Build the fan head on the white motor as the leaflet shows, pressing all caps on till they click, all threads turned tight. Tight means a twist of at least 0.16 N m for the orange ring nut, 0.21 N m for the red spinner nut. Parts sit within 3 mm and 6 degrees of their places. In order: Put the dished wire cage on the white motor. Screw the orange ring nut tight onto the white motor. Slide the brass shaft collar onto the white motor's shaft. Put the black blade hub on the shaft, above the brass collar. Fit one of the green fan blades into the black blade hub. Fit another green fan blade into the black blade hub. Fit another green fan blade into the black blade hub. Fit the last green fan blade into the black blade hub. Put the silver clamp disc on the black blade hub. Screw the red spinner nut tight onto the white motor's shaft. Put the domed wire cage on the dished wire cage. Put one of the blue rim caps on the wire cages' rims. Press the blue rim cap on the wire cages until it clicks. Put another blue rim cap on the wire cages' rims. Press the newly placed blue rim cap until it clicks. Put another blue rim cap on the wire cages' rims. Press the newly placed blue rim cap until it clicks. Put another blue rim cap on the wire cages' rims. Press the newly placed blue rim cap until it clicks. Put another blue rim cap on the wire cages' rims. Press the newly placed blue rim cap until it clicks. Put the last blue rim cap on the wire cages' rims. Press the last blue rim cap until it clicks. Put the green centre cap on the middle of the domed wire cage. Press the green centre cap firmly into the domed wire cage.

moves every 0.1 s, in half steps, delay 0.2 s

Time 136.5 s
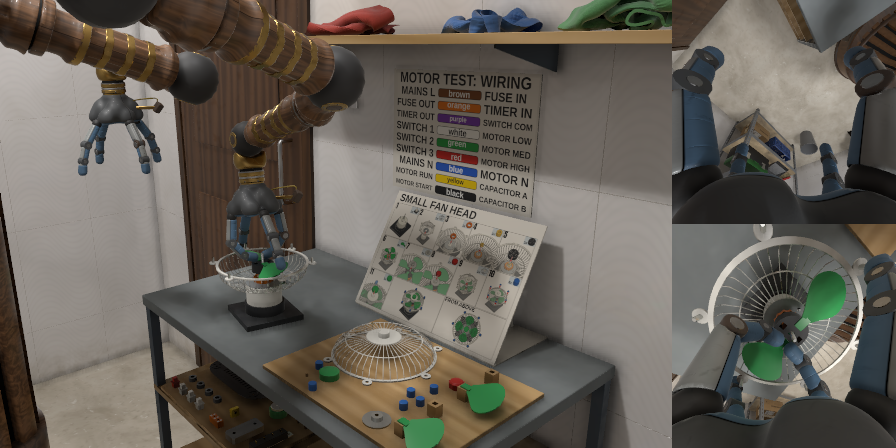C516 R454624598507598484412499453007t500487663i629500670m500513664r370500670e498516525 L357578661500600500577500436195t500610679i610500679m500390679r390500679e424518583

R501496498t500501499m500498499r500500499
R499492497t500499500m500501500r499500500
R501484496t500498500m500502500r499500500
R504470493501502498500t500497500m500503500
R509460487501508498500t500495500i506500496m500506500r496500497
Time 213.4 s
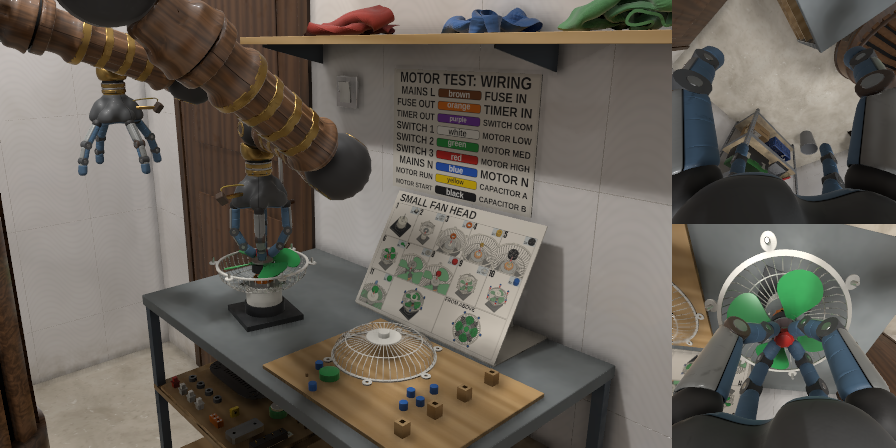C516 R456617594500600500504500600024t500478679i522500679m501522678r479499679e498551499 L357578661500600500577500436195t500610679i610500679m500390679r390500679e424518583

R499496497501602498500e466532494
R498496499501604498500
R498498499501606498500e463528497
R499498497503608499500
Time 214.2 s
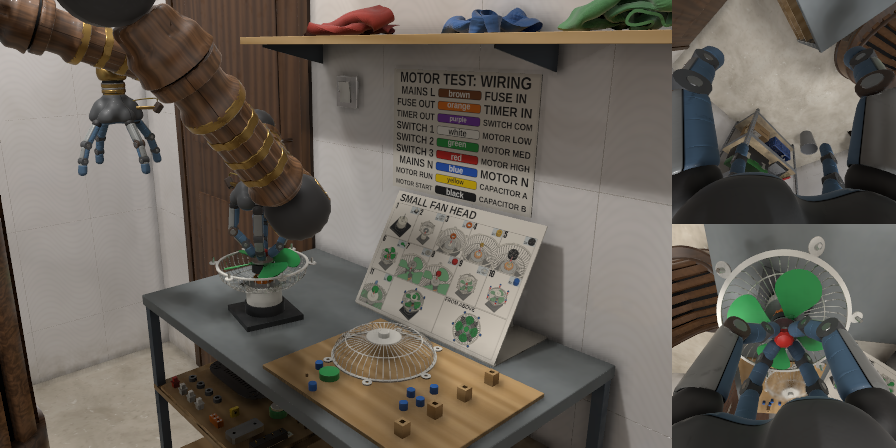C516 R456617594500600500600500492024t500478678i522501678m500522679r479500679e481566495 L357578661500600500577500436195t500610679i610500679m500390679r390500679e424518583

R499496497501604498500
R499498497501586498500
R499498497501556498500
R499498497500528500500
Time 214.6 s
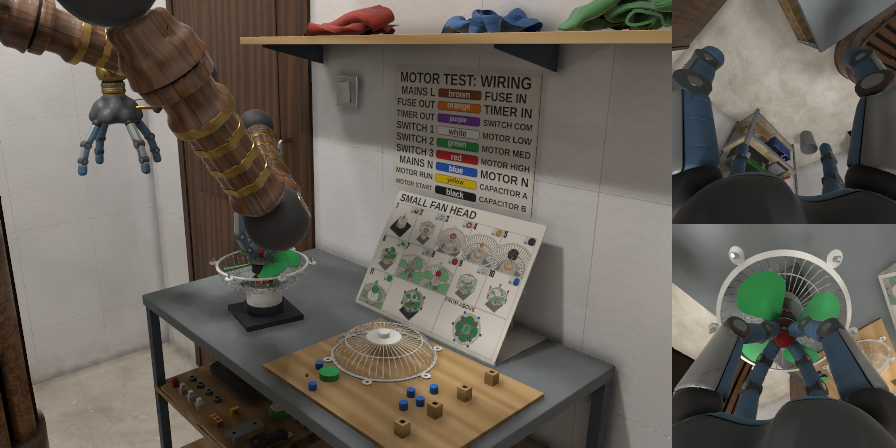C516 R456617594500600500563500422024t500479678i522501678m500522679r479500679e473570494 L357578661500600500577500436195t500610679i610500679m500390679r390500679e424518583

R499498497500510500500
hold
Ri486499493r516502492
Ri487499493m498486493r515502492
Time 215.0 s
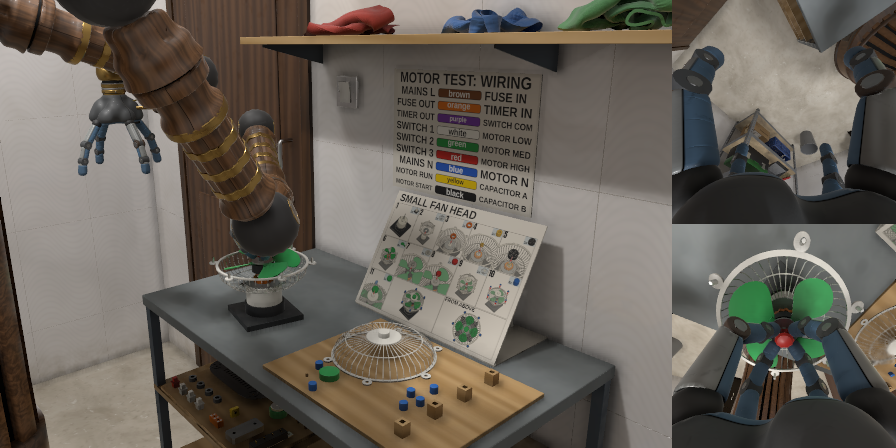C516 R456617594500600499539500408024t500479678i522501679m500522679r479500679e470572494 L357578661500600500577500436195t500610679i610500679m500390679r390500679e424518582

R501496498502498501500t500504498i494499497m499493497r507501496
R501496498502496501500t500499500i500501500m500500501r500499500
R499498497501490498500i501500500m500501500r499500500
R499498497501482498500t500498500i502500500m500501500r499500500e514490504
R501498498500466500500t500498500m500502499r498500500
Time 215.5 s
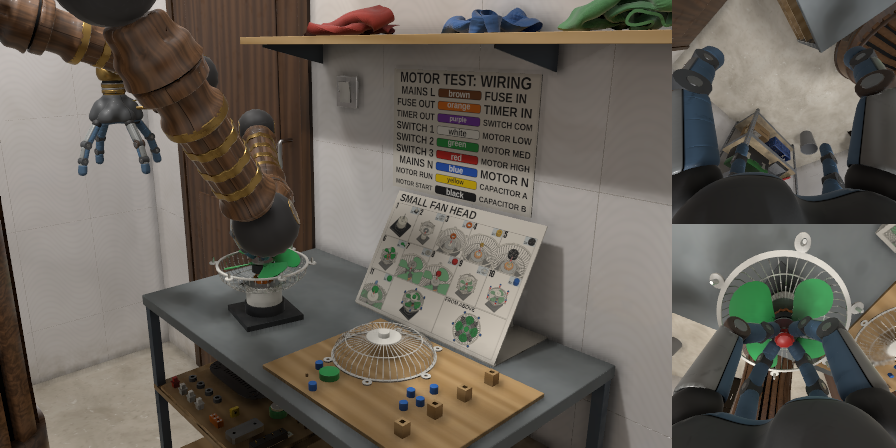C516 R456617594500600500540500408025t500478678i523501679m500523679r478500679e470572494 L357578661500600500577500436195t500610679i610500679m500390679r390500679e424518582

R501498498500448500500t500497500i503499500m500503499r497500500
R501500496500428500500t500497500i503500500m500504499r497501499
R501498496500410500500m500503500e537480506
R499498497499400502500i501500500r497501500
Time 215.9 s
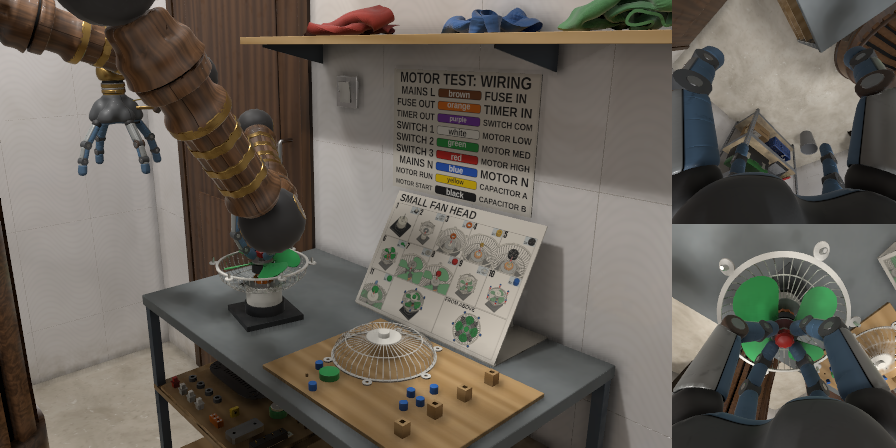C516 R456617594501600500562500422031t500475679i525501679m500525679r475499679e473570494 L357578661500600500577500436195t500610679i610500679m500390679r390500679e424518582

R502498497499394502500t500499500r498500500
R499498497499392502500i501499500e544470510
R499496497500392500500
R502496497500392500500e544464510
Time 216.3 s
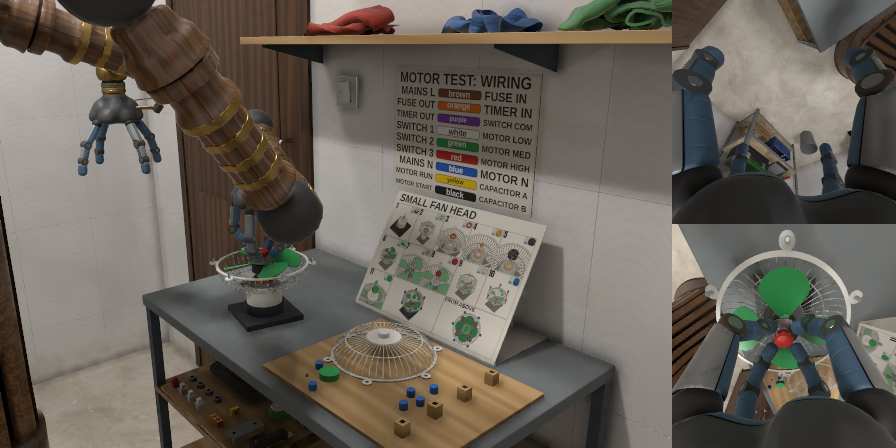C516 R456617594501600500599499484035t500473678i527501679m500528679r472500679e481566495 L357578661500600500577500436195t500610679i610500679m500390679r390500679e424518582

R501498496499394502500
R499498497499396502500e539462514
R501498498499398502500
R501496498499398502500e536460514
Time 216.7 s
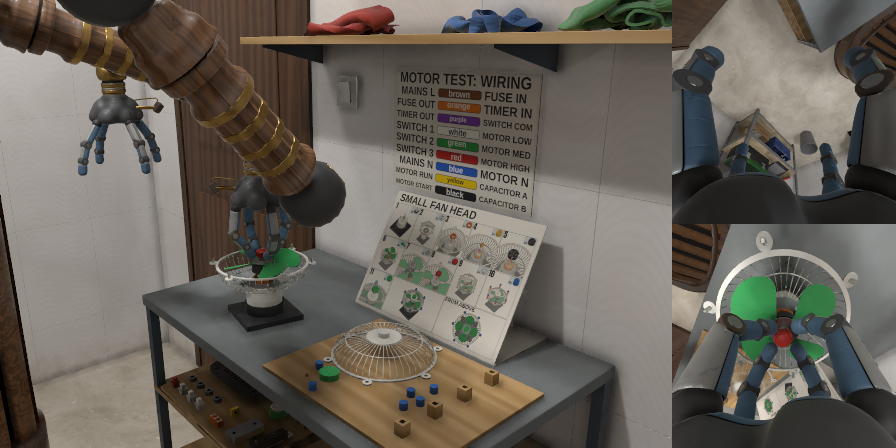C516 R456617594501600500579499562036t500473679i528500679m500528679r472500679e490559496 L357578661500600500577500436195t500610679i610500679m500390679r390500679e424518583

R499498497499396502500
R501498496500396500500e532458514
R501498496500398500500
R501496498499398502500
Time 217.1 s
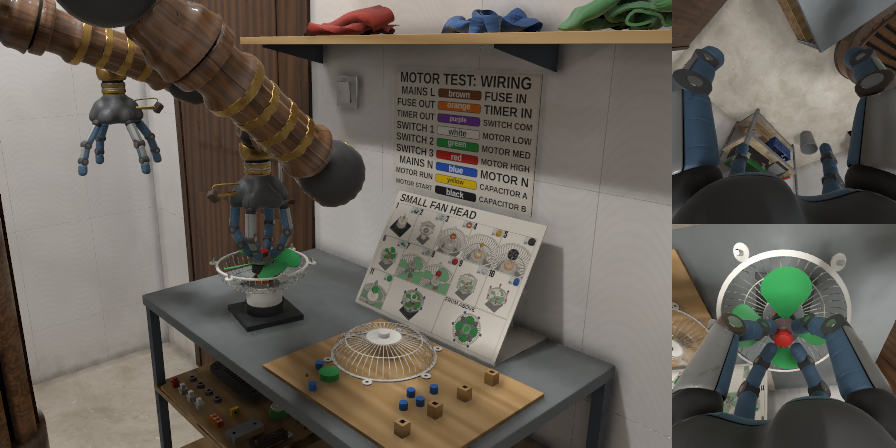C516 R456617594501600500512500599036t500473679i528500679m500528679r472500679e498551499 L357578661500600500577500436195t500610679i610500679m500390679r390500679e424518583

R499498497499396502500e524456518
R499498497500396500500
R501496498500400500500
R499496497499402502500e518460517
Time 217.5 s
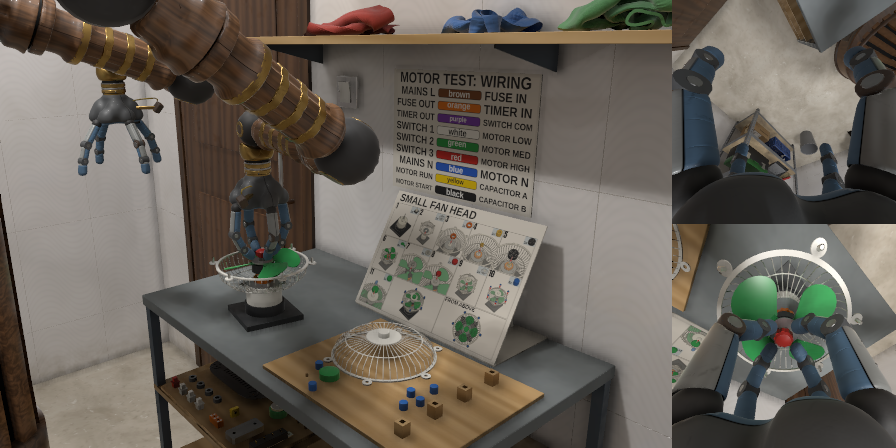C516 R456617594500600500438500578036t500473679i528500679m500528679r472500679e504542502 L357578661500600500577500436195t500610679i610500679m500390679r390500679e424518583

R501498496499402502500
R501498496500400500500
R499498497500400500500
R501498498500402500500e511460517
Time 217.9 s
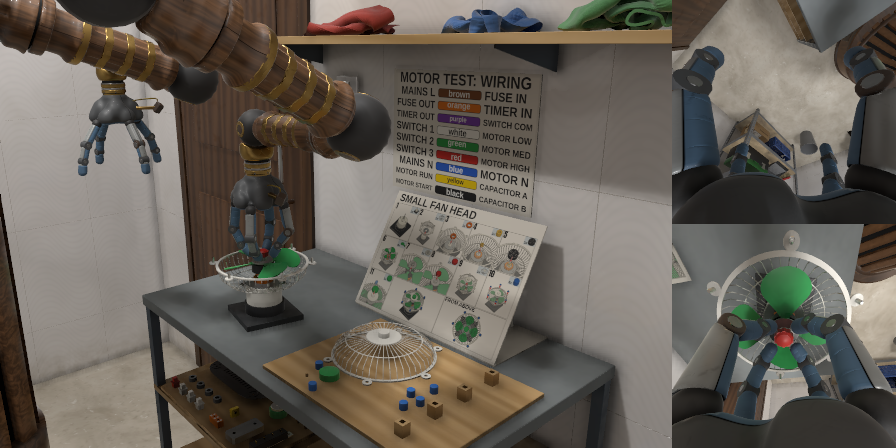C516 R456617594500600500401500513036t500473679i528500679m500528679r472500679e508534505 L357578661500600500577500436195t500610679i610500679m500390679r390500679e424518583

R499498497500402500500
R499496497500402500500
R499498497500402500500
R502498497500404500500e506468513
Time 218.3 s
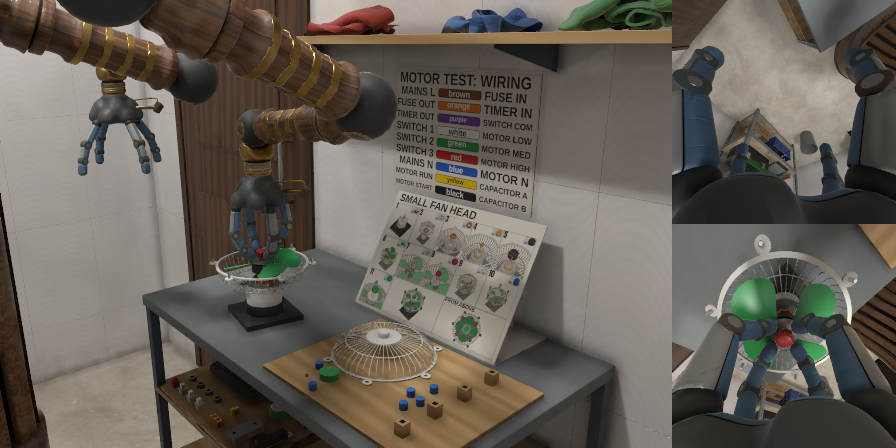C516 R456617594501600500419501441036t500473679i528500679m500528679r472500679e511526508 L357578661500600500577500436195t500610679i610500679m500390679r390500679e424518582

R501498496499410502500
R499496497499432502500
R499498497500458500500
R501498498500480500500
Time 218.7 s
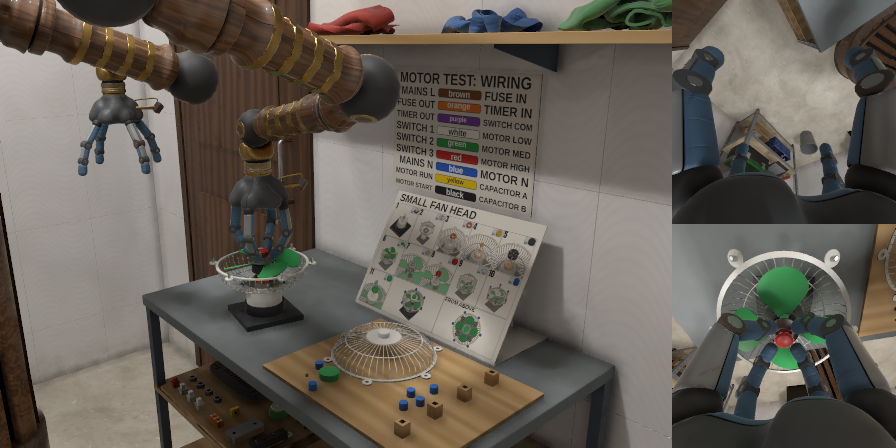C516 R456617594501600500478500402036t500473679i528500679m500528679r472500679e512519511 L357578661500600500577500436195t500610679i610500679m500390679r390500679e424518583

hold
R501498496502500501500
hold
hold
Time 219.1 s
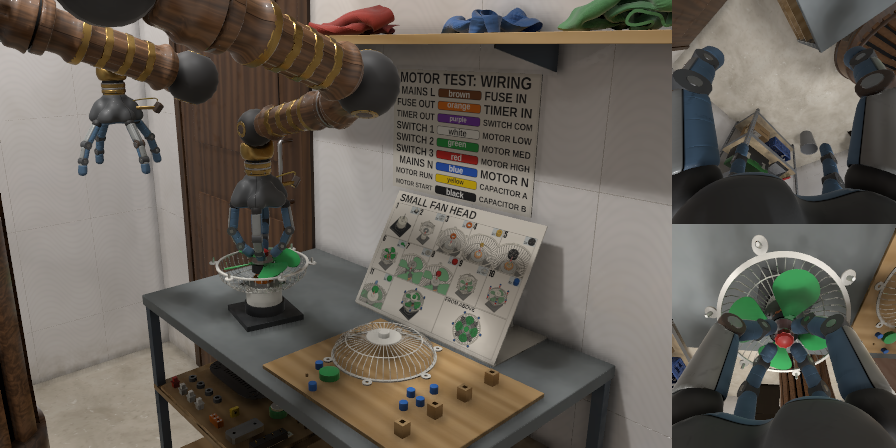C516 R456617595500600500498500400036t500473679i528500679m500528679r472500679e512518511 L357578661500600500577500436195t500610679i610500679m500390679r390500679e424518583

R499498497500502500500t500502500i497500500m500497500r502500500
R499498497500506500500t500504500i495500500m500495500r505500500
R499498497500514500500t500504500i495500500m500495500
R499498497500524500500t500504500i494500500m500494500r505500500
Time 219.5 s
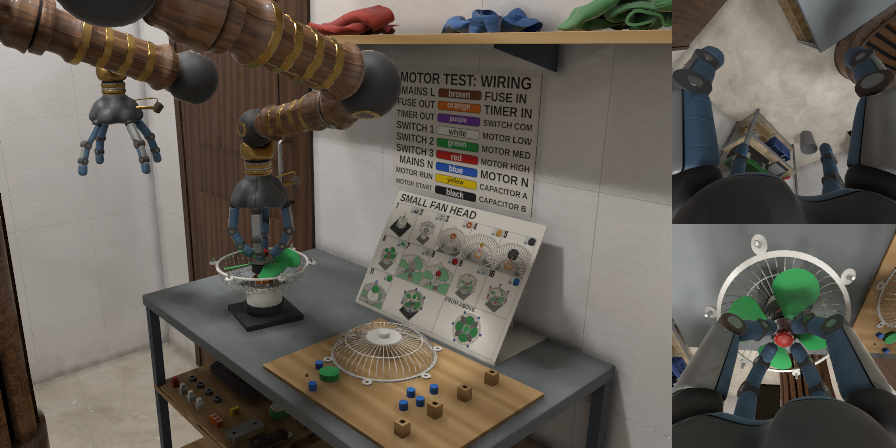C516 R456617594500600500498500400035t500473679i528500679m500528679r472500679e512518511 L357578661500600500577500436195t500610679i610500679m500390679r390500679e424518583

R499498497500540500500t500504500i499500500m500494500r505500500
R499500497500558500500t500504500m500499499r505500500e494514498
R499500497500578500500t500501499i495501497m499495497r503500498
R499500497501592498500t500505497i488501495m499490495r508500496
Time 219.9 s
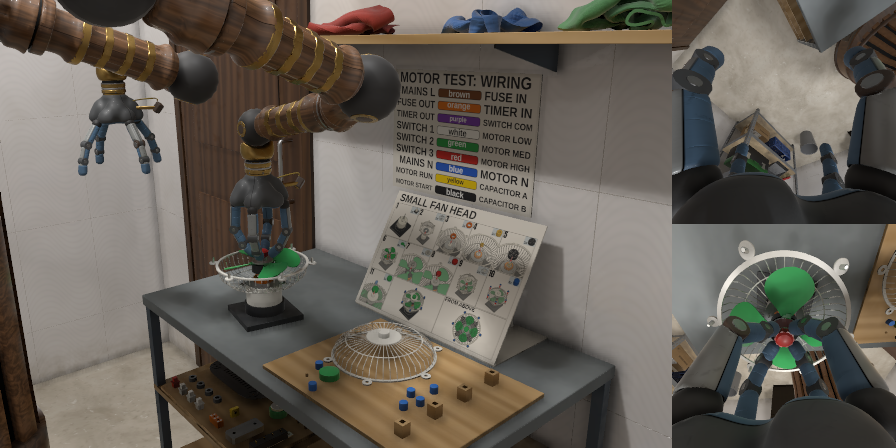C516 R456617594500600500479500402026t500478679i524499680m501523680r477500679e512520510 L357578661500600500577500436195t500610679i610500679m500390679r390500679e424518583

R501500496500598500500t500508495i483501492m499484492r513500492e491532492
R499500497500598500500t500510495i483501492m499483492r514500492
R499498497500598500500m499485492
R499498497501600498500i484500492e487532491
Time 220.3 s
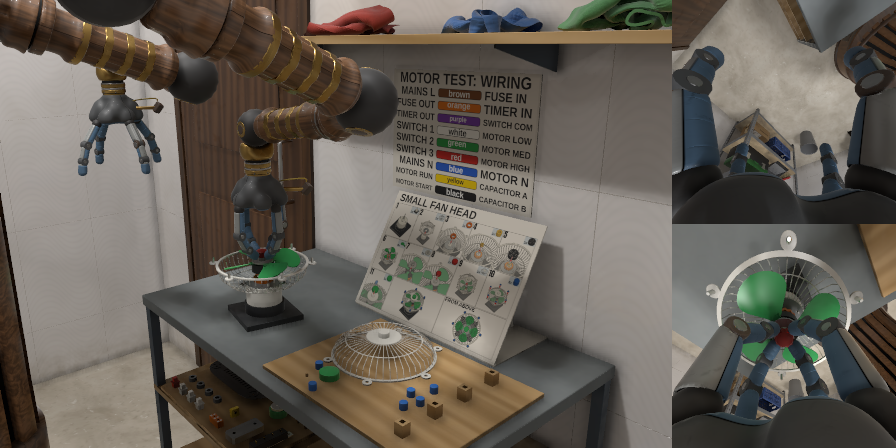C516 R456617594500600500423500436024t500478679i522499679m501522679r478500679e511525508 L357578661500600500577500436195t500610679i610500679m500390679r390500679e424518583

R499498497501600498500
R499498497500598500500
R499498497502598501500e482536491
R499498497502598501500
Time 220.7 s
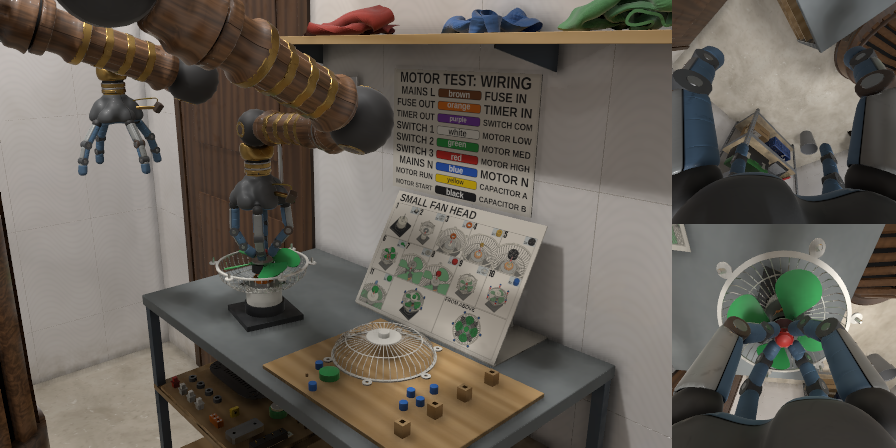C516 R456617594501600500400501506024t500478678i522499679m501522679r479500678e508533505 L357578661500600500577500436195t500610679i610500679m500390679r390500679e424518583

R499498497500600500500
R499498497500602500500e476534493
R499498497501602498500
R499498497501602498500
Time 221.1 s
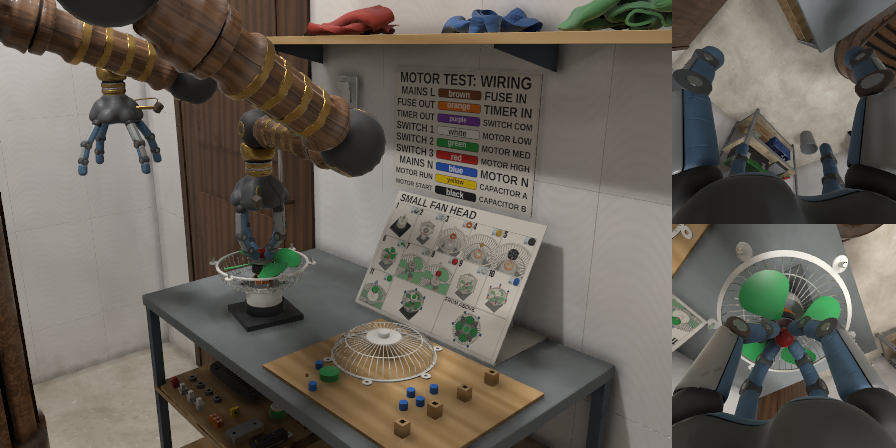C516 R456617594500600500432500573024t500478678i522499679m501521679r479499678e504542502 L357578661500600500577500436195t500610679i610500679m500390679r390500679e424518583

R499498497500604500500e471538493
R498498499500604500500
R498498499501602498500
R499498497501602498500e467532492
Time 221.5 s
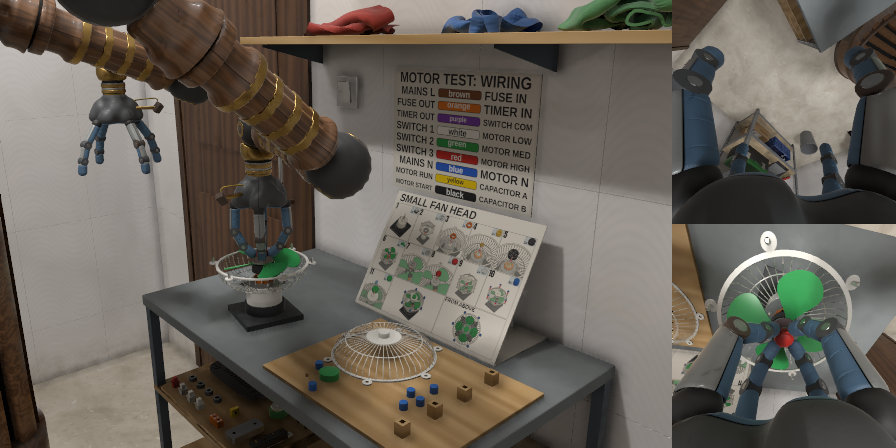C516 R456617594500600500503500600024t500478678i522499679m501521679r479499678e499550499 L357578661500600500577500436195t500610679i610500679m500390679r390500679e424518583

R499498497501604498500
R498498499501606498500e464530496
R498498499501608498500i485500492m498486493
R499498497501608498500
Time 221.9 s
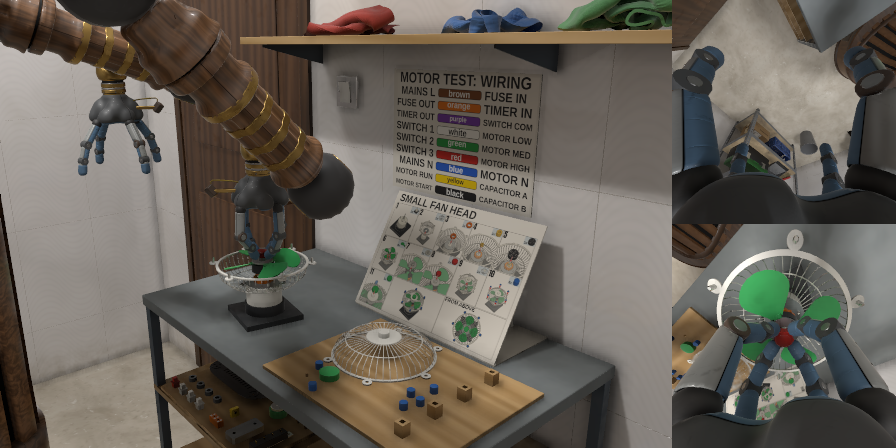C516 R456617594500600499573500568024t500478679i522499679m501521679r479499678e491558497 L357578661500600500577500436195t500610679i610500679m500390679r390500679e424518583

R499498497503608499500e462526496
R499498497501608498500
R499498497501608498500
R499498497501608498500e463518502
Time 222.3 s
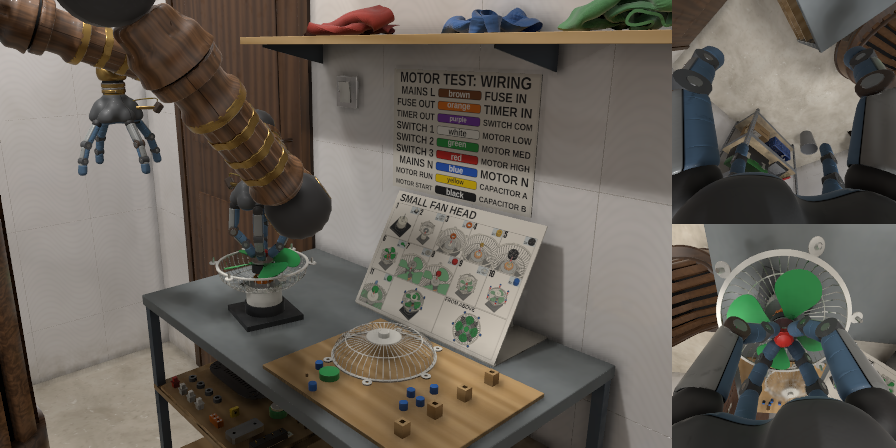C516 R456617594500600500600500492024t500478678i522500679m500522679r478499678e482565495 L357578661500600500577500436195t500610679i610500679m500390679r390500679e424518583

R499498497501606498500
R499498497501584498500t500510495i486498493r514501493
R499498497500554500500
R499498497500528500500
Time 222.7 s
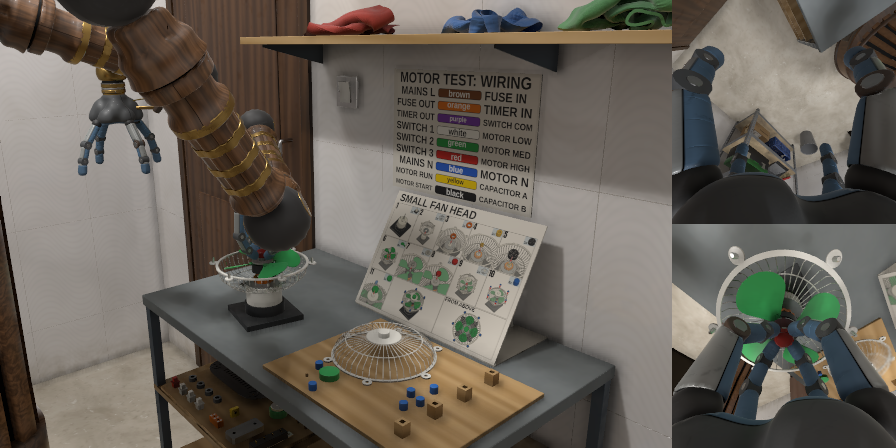C516 R456617594500600500562500422024t500479678i522500679m500522679r478499678e474570494 L357578661500600500577500436195t500610679i610500679m500390679r390500679e424518582

R499498497501510498500
Rt500508495i488499494m499488494r512501494
R499498497500500500500t500507496i490499495m499490495r509501495
hold
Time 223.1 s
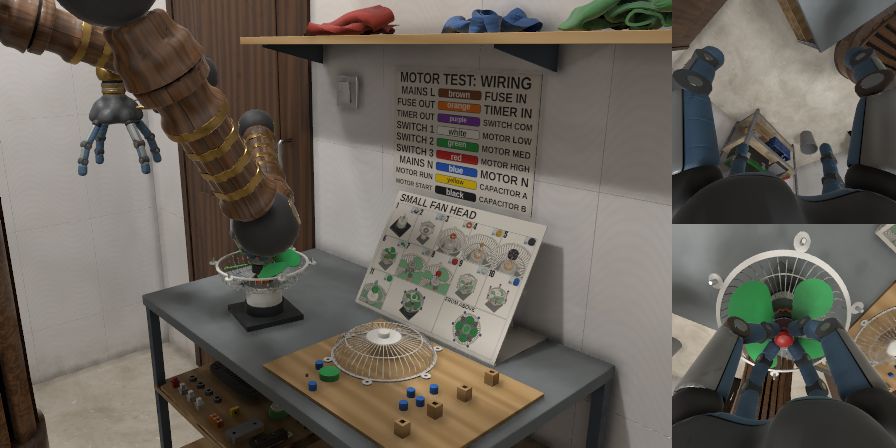C516 R456617594500600500539500408024t500479678i522499679m500522679r478499678e470572494 L357578661500600500577500436195t500610679i610500679m500390679r390500679e424518582

R499498497500498500500t500503499i495499498m499495498r504501498
R499498497500494500500t500500501i499500500m500499500r500500501
R499498497500488500500t500499500i501500500m500501500r499500500e514492504
R499498497500482500500t500498500i501500500m500501500r499500500
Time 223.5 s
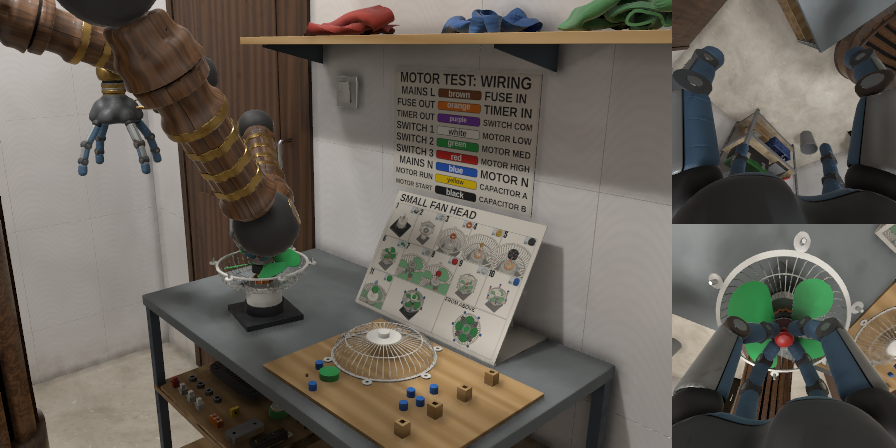C516 R456617594500600500539500408024t500478678i522499679m500522679r478500678e470572494 L357578661500600500577500436195t500610679i610500679m500390679r390500679e424518582

R499500497502468501500t500498499i502499499m500502499r498500499
R499500497502450501500t500497499i503499499m500503499r497500499
R501498498500428500500t500497500i503499499m500504499r496500500
R501498498500410500500m500503500r498500500e538476508
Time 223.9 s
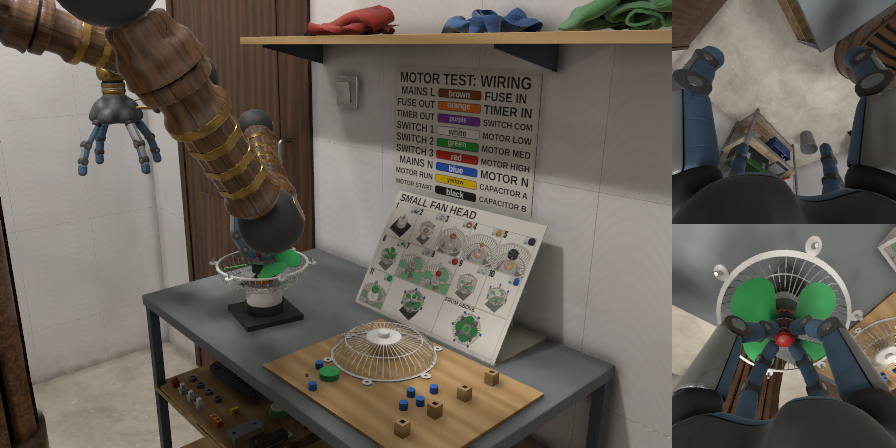C516 R456617594500600500553500415029t500476679i525500680m500524680r476499679e473571494 L357578661500600500577500436195t500610679i610500679m500390679r390500679e424518582

R502498497500400500500i502500500r499500500
R502498497500394500500i501501500r499501500e545470508
R499498497499392502500t500499500
R502496497499392502500
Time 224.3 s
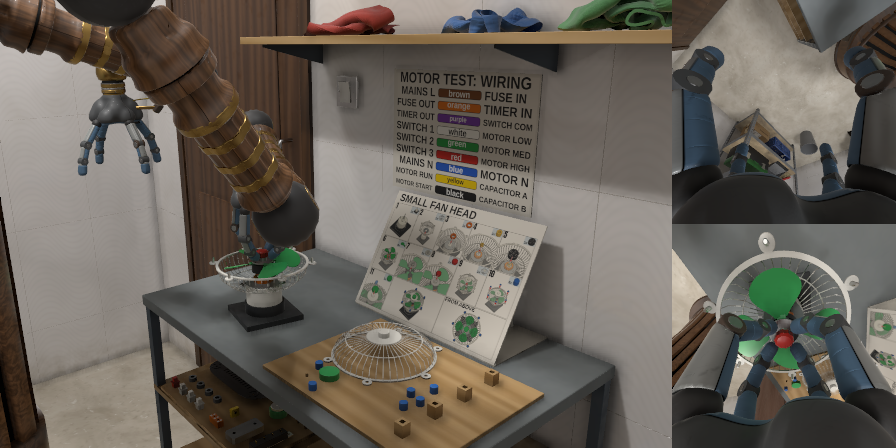C516 R456617594501600500593499464035t500473678i527499679m500527679r473499678e479567494 L357578661500600500577500436195t500610679i610500679m500390679r390500679e424518582

R499496497499392502500e543464512
R501498496500394500500
R502498497500396500500
R501498498499398502500e538460516
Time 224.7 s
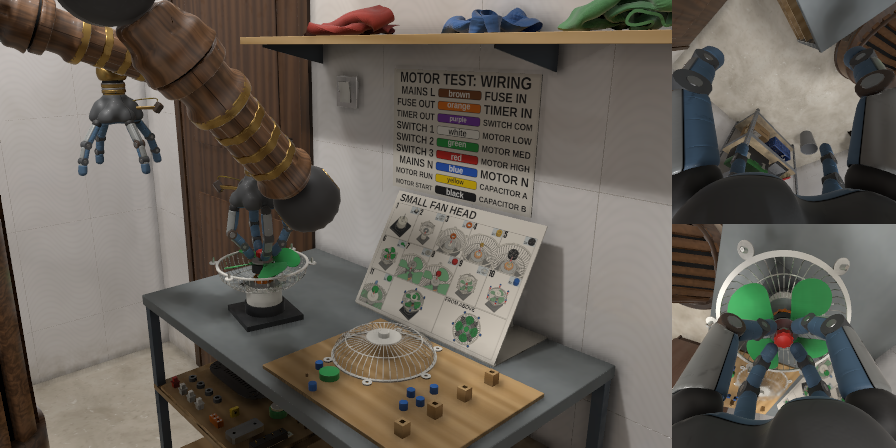C516 R456617594501600500589499545036t500473678i528500679m500528679r472500678e488561496 L357578661500600500577500436195t500610679i610500679m500390679r390500679e424518583

R499498497499398502500
R499498497499396502500
R499496497499396502500e532456517
R501496498500398500500
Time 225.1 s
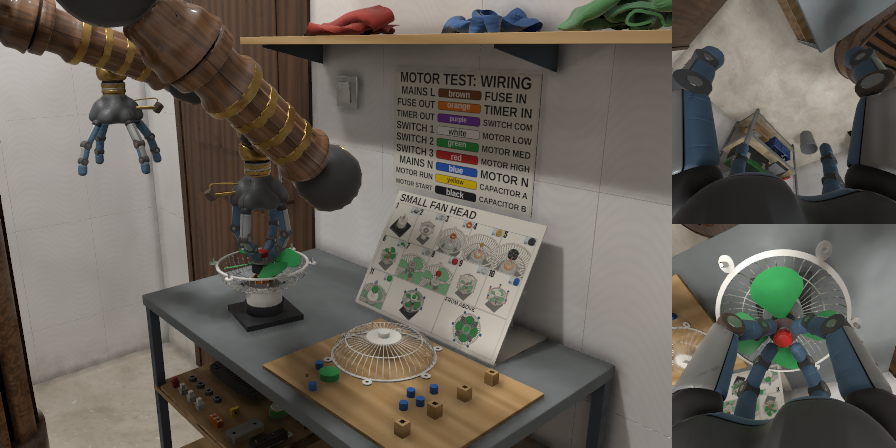C516 R456617594501600500531500595036t500472678i528500679m500528679r472500678e496553498 L357578661500600500577500436195t500610679i610500679m500390679r390500679e424518583

R501498498500398500500
R499498497499396502500e523456516
R501496496499400502500
R502496497500416500500
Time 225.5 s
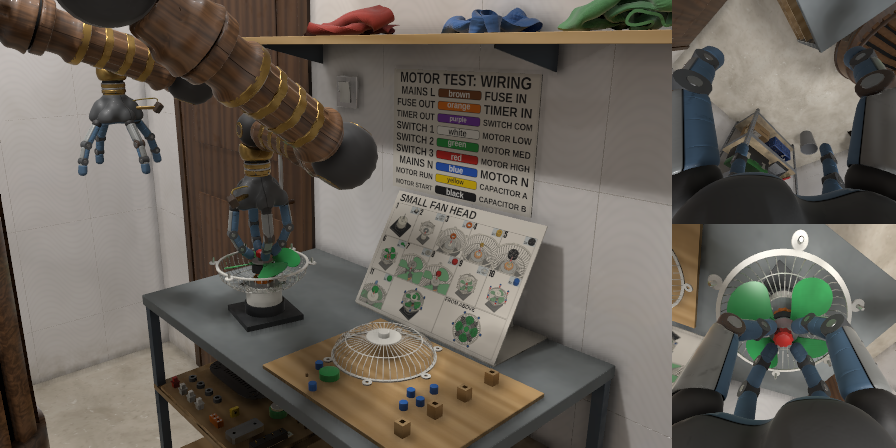C516 R456617595501600500454500589036t500472678i528500679m500528679r472500678e503544501 L357578661500600500577500436195t500610679i610500679m500390679r390500679e424518583

R499498497500436500500
R499498497500464500500
hold
hold
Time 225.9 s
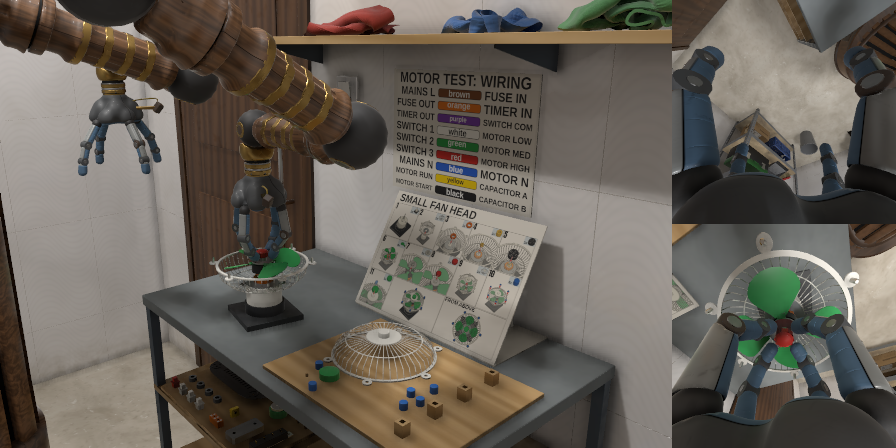C516 R456617594501600500410500543036t500472678i528500679m500528679r472500678e506537504 L357578661500600500577500436195t500610679i610500679m500390679r390500679e424518582

hold
R501498496500502500500t500504500i495500500m500495500r504500500
R499498497500506500500
R499498497500514500500t500504500m500495500e498500503
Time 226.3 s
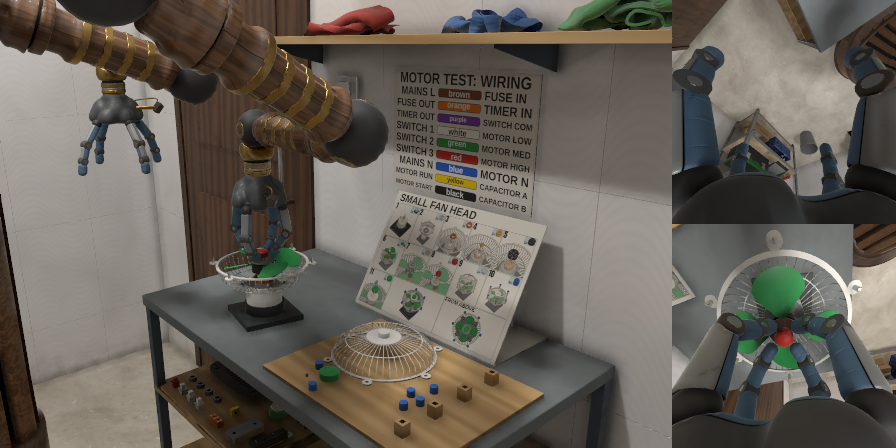C516 R456617594500600500408500539036t500473678i528500679m500528679r472500678e507537504 L357578661500600500577500436195t500610679i610500679m500390679r390500679e424518582

R499498497500524500500t500504500i495500500m500495500r504500500
R499498497502540501500t500504500i499500500m500495500r504500500
R499500497502558501500t500499500m500499499r504500500
R499500497500580500500t500504497i493500496m499493496r505500497e483526493
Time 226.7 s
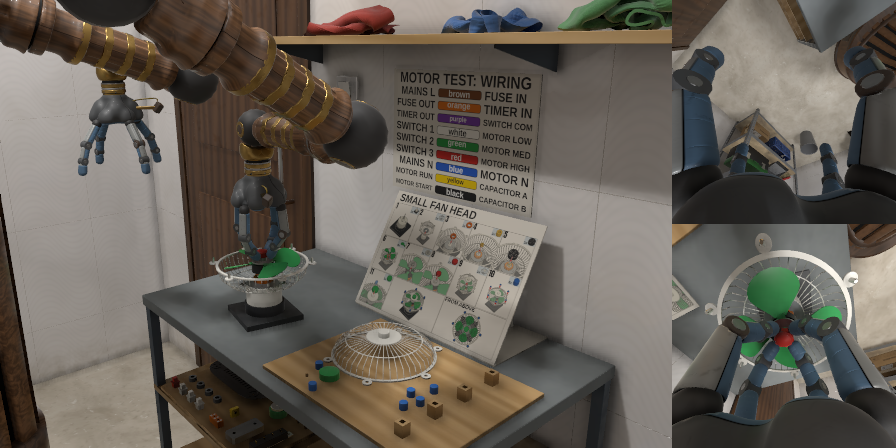C516 R456617594500600500414500552027t500477679i524500680m500523680r476500679e506537504 L357578661500600500577500436195t500610679i610500679m500390679r390500679e424518583

R499500497500596500500t500512493i481500490m499482490r515500491
R499500497500602500500t500520489i473500484m499473484r525499484
R499498497500604500500t500520489i472501483m499472482r527499483e472538491
R499498497501604498500
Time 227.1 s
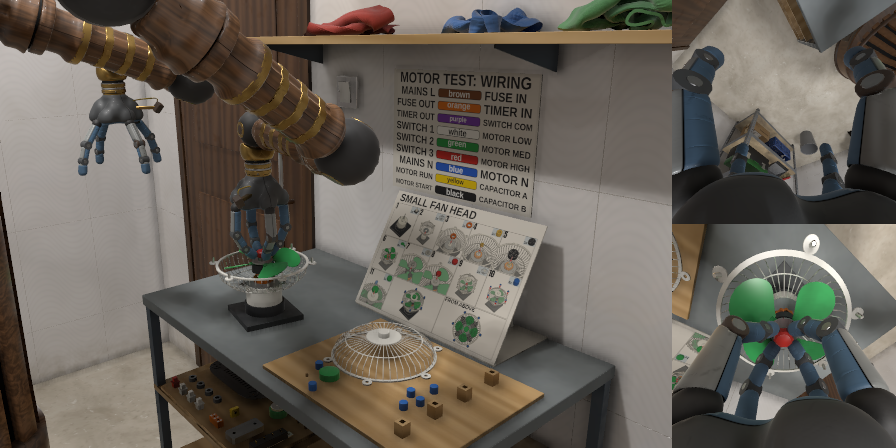C516 R456617594500600500462500592024t500477678i522500678m501521678r478500678e503544501 L357578661500600500577500436195t500610679i610500679m500390679r390500679e424518583

R499498497501602498500i473500484m498473483r526500484
R499496497500588500500i473499484e473528494
R499496497500568500500
R499498497501552498500
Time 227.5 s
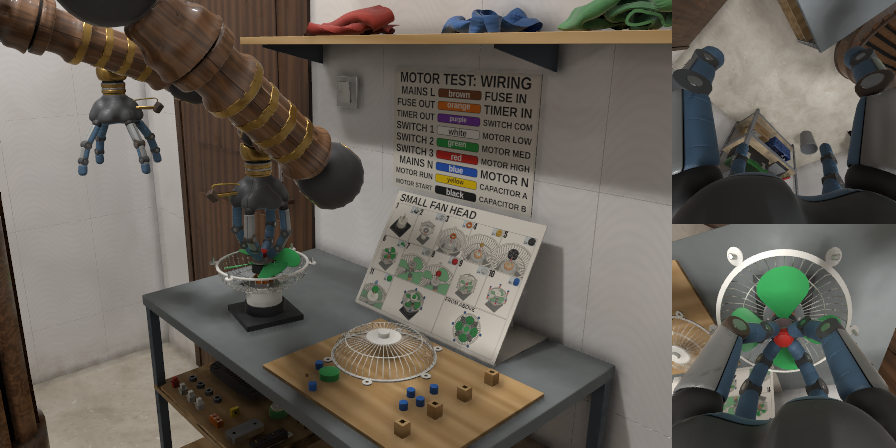C516 R456617594500600500537500593023t500478678i521500678m501520678r479500678e496553498 L357578661500600500577500436195t500610679i610500679m500390679r390500679e424518583

R499496497501542498500
R499496497501536498500
R499498497500536500500e492506502
R499496497500536500500
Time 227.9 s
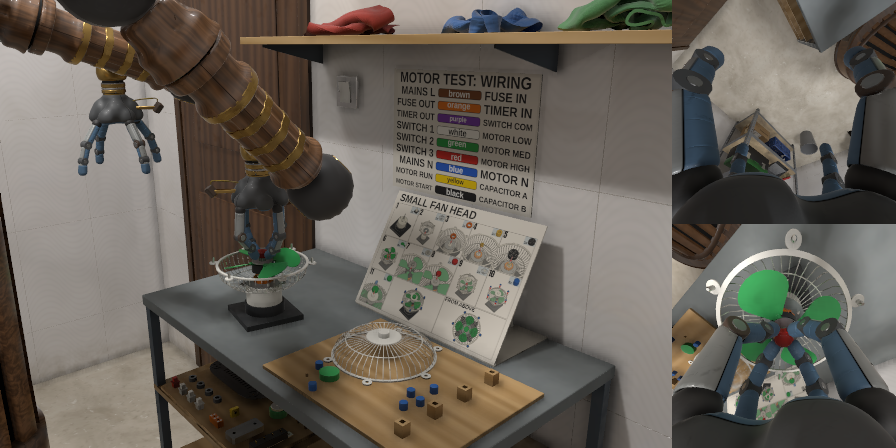C516 R456617594500600500569500572023t500478678i521500678m501520678r479500678e492557497 L357578661500600500577500436195t500610679i610500679m500390679r390500679e424518583

R499496497501536498500
R499498497501536498500
R499498497502536501500
R499496497500538500500
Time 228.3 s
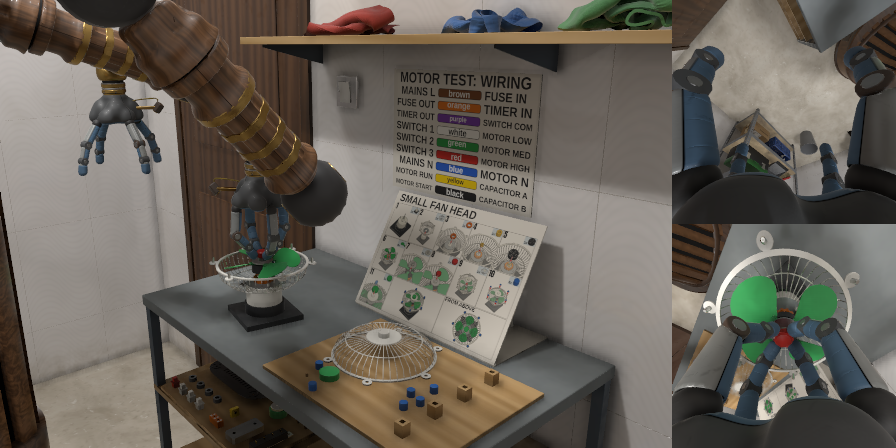C516 R456617594500600500586500551023t500478678i521500678m501520678r479500678e490560496 L357578661500600500577500436195t500610679i610500679m500390679r390500679e424518583

R499496497500538500500m496473483r526498484e491504503
R498498499501536498500
R499498497501536498500t500520489m494473483r526496484
R499496497500538500500
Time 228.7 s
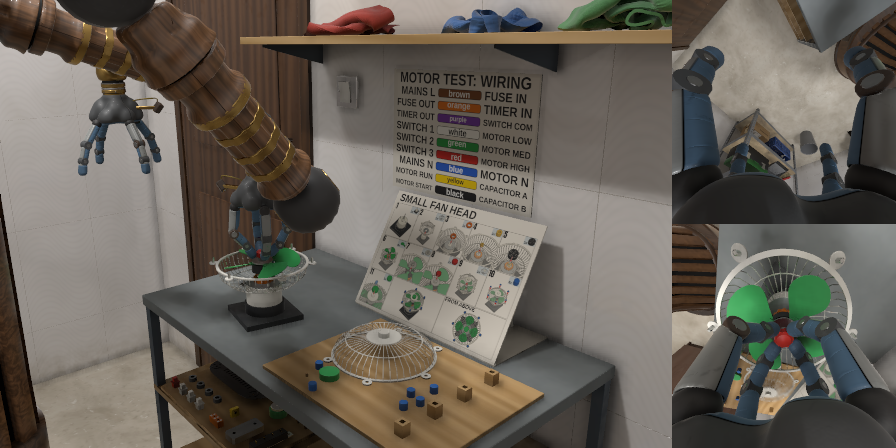C516 R456617594500600500597500525023t500478678i521498678m503520678r479502678e487562496 L357578661500600500577500436195t500610679i610500679m500390679r390500679e424518583

R499496497500538500500i474502484m493473483
R499498497500536500500
R498496496500536500500i475505484m491473483r526494483
R498496496501538498500i476506485r527491483e491502503
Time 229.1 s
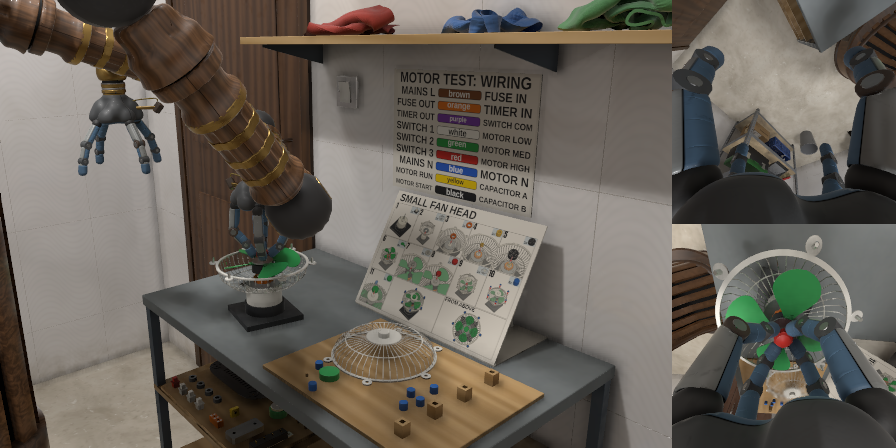C516 R456618594500600500600500497023t500478678i520497678m504520678r479503678e483565495 L357578661500600500577500436195t500610679i610500679m500390679r390500679e424518583

R498496496501538498500
R498496496500536500500i476508485m489473483r527489483
R498496496500536500500
R498496496500530500500i476510485m488473483r527488483
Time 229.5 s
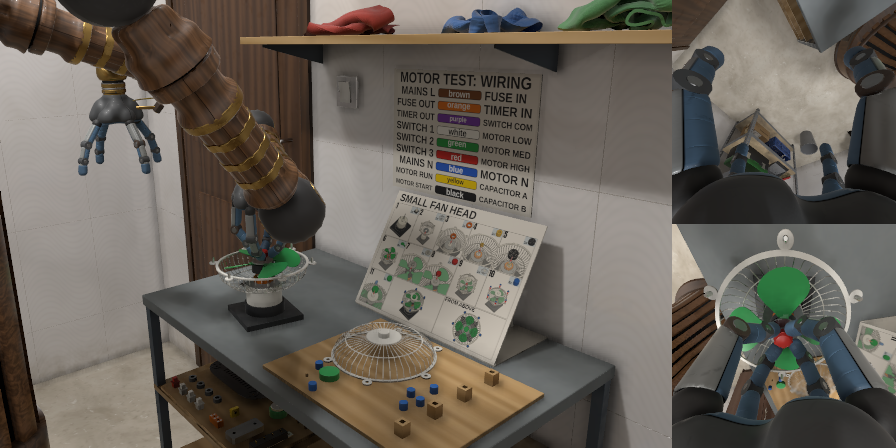C516 R456618594500600500595500470022t500479678i519496678m504520678r479504678e481566495 L357578661500600500577500436195t500610679i610500679m500390679r390500679e424518583

R498496496502520501500
R498496496503514499500i476511486m487473483r527486483
R499498497500498500500
Ri477512486m486473483r527485483
